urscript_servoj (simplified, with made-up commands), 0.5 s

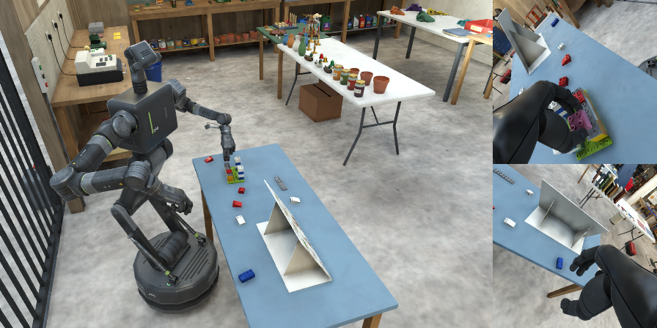R joints 26 79 -11 102 96 -72 -21, 418 -420 368, 0 0 -100, 82 58 0, 48, tips 14 15 124, 24 78 125, 6 78 125, -10 40 66, -22 39 60. L joints -39 44 20 120 75 -62 -56, 224 335 106, 0 1 -100, -58 81 0, 25, tips 16 -25 124, 25 -65 125, 7 -66 125, -10 -43 56, -22 -42 51. Torso joints 390. Base. Camera 1087 -1237 1260, -35 75 -56, 91 41 -3
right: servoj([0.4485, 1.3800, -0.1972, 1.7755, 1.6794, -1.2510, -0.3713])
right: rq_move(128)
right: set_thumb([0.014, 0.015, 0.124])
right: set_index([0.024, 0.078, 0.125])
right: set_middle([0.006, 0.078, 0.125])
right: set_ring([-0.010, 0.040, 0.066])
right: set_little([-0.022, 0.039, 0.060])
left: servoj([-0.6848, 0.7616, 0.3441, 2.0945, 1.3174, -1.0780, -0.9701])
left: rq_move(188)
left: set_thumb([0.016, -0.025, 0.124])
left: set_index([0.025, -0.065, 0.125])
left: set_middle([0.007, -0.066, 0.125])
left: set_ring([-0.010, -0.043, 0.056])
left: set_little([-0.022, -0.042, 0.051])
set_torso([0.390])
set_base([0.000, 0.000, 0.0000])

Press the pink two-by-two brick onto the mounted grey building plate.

right: rq_move(127)
right: set_thumb([0.015, 0.016, 0.124])
right: set_middle([0.006, 0.077, 0.125])
right: set_little([-0.021, 0.039, 0.060])
left: servoj([-0.6760, 0.7387, 0.2975, 2.0550, 1.2978, -1.0470, -1.0080])
left: rq_move(227)
left: set_thumb([0.020, -0.058, 0.111])
left: set_index([0.022, -0.048, 0.119])
left: set_middle([0.005, -0.051, 0.118])
left: set_ring([-0.011, -0.043, 0.056])
left: set_little([-0.021, -0.041, 0.052])
set_base([0.000, 0.000, -0.0002])
